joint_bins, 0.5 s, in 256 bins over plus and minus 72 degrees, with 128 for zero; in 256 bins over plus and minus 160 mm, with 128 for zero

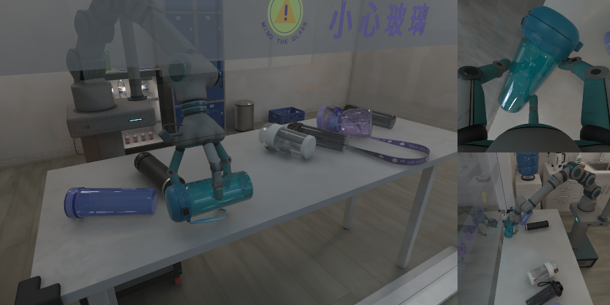R joints -22 44 6 75 -16 35 -143, 771 187 84, 38 -2 -92, -92 5 -38, 105, tips 0 -61 180, 55 31 179, -54 31 179. Camera 1314 -37 434, -82 42 -40, 46 89 -2

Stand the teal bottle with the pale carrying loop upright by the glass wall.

123 123 128 132 115 134 129 124 128 128 128 128 128 128 128 128 128
